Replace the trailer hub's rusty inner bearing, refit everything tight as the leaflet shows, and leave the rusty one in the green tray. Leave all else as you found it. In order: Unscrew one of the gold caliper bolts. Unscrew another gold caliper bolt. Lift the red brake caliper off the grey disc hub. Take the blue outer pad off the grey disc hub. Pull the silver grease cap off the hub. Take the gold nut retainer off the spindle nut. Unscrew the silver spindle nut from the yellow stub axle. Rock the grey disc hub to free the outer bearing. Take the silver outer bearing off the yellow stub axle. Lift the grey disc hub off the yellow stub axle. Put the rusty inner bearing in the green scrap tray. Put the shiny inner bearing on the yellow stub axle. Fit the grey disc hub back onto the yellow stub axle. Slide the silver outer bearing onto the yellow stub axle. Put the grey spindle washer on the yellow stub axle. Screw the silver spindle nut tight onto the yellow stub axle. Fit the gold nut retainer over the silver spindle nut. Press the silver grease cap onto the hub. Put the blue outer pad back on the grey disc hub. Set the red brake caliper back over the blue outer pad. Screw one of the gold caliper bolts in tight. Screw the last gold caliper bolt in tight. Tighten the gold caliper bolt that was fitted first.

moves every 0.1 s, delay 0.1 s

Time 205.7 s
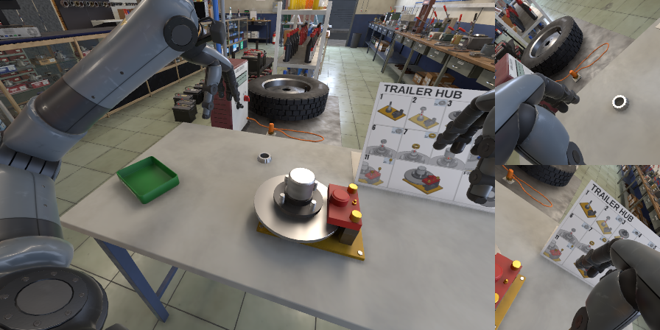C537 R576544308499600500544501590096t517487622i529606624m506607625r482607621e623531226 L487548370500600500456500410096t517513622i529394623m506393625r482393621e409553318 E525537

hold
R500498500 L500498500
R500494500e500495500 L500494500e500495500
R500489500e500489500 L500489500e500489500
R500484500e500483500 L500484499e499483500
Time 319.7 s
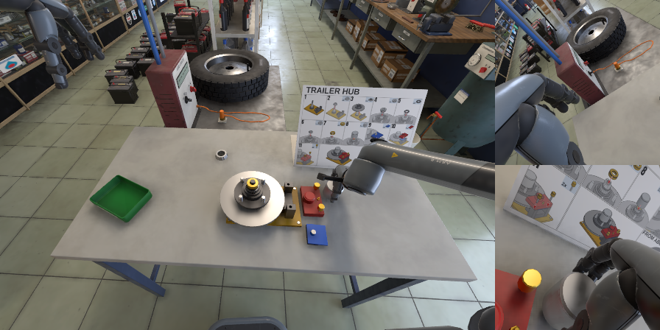C548 R577649354500600500539500592068t517505623i527590625m506589624r487540566e623559272 L424544349500600500503500400096t517513622i529394623m506393625r482393621e379549266 E498549

R500497500t500503500i500498500m500497500r500500501
R500482500t500508500i499493500m500492500
R498466500t500512500i499488500m500488500
R491458499t500505500i500498500m500498500
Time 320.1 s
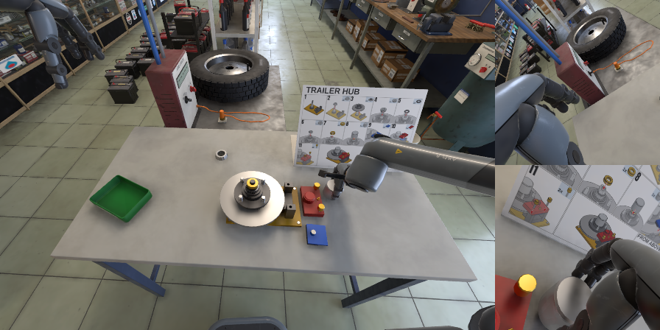C548 R577641354499600500539500592053t517512624i527582625m506581625r487540567e624555271 L424544349500600500503500400096t517513622i529394623m506393625r482393621e379549266 E498549

R482458497t501524496i499489499m500489497r500501498
R468463495t500502500i500496500m500497500r500501500
R457470494t500507499i500494499m500494499
R451473493t499492501i500501500m500502501r500500501
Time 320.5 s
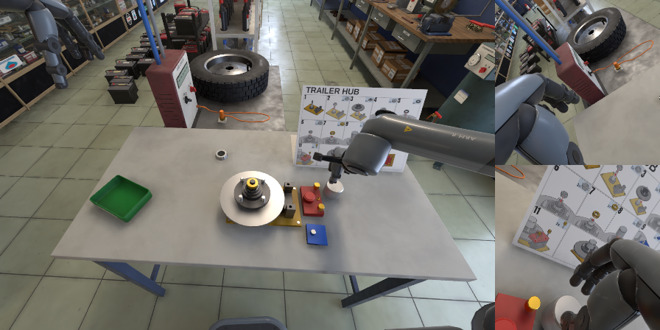C548 R564625352499600500539500592035t517523623i526575624m506575624r487541566e622552274 L424544349500600500503500400096t517513622i529394623m506393625r482393621e379549266 E498549

R449474493t500495501
R448476492m500502501
R448480492e475508536
R448488492
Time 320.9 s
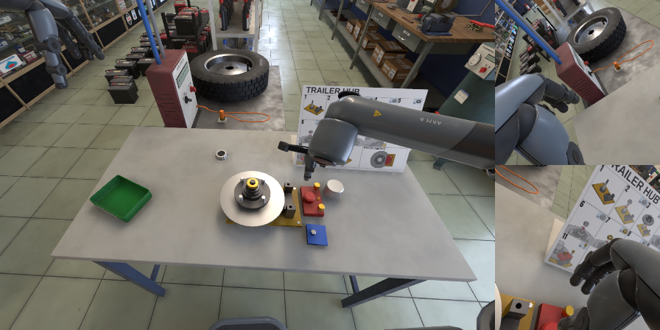C548 R541615348500600500539500592041t517518624i526576624m506576625r487541567e614555288 L424544349500600500503500400096t517513622i529394623m506393625r482393621e379549266 E498549

R448495492
R448499492
R448501492
R449501492
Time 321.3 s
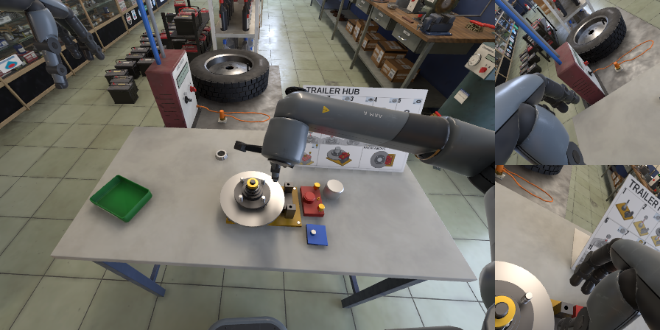C548 R518613344500600500539500592042t517518624i526576624m506576625r487541567e597561303 L424544349500600500503500400096t517513622i529394623m506393625r482393621e379549266 E498549

R452501493500500501500
R470501495e473498514
Re490495505
hold
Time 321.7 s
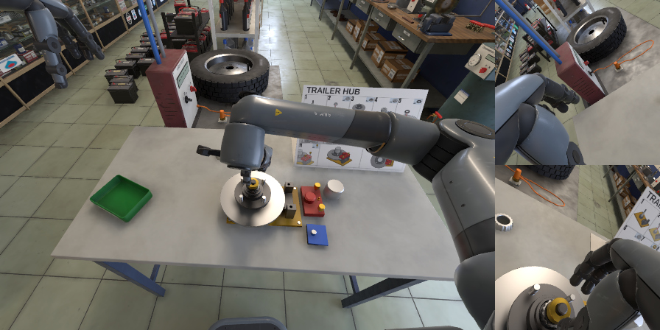C548 R505614342500600500539500592042t517518624i526576624m506576625r487541567e586561310 L425544349500600500503500400096t517513622i529394623m506393625r482393621e380549266 E498549

hold
hold
hold
R499500501
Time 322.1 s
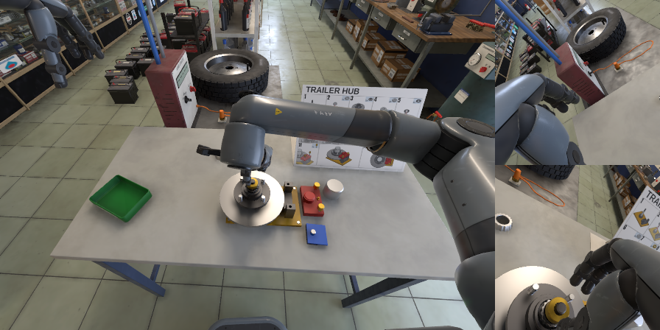C548 R505614342500600500539501592042t517518624i526576624m506576625r487541567e585561310 L424544349500600500503500400096t517513622i529394623m506393625r482393621e379549266 E498549

R499500501
hold
hold
hold
